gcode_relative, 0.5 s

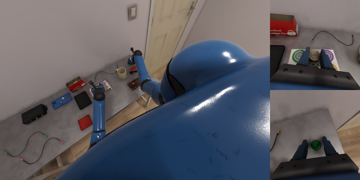R 676 -489 822, 55 -8 -83, -14 -99 0, 51. L 616 -61 856, 82 -17 -54, -21 -98 -1, 36. Base. Camera 80 -42 1538, 37 -31 -88, -65 -76 0

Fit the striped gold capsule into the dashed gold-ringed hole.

T1 G91 G1 X0.2 Y-0.1 Z-0.5 A0.0 B0.0 C0.0 S26.5
T2 G91 G1 X-0.5 Y0.5 Z0.6 A0.0 B0.0 C0.0 S48.3
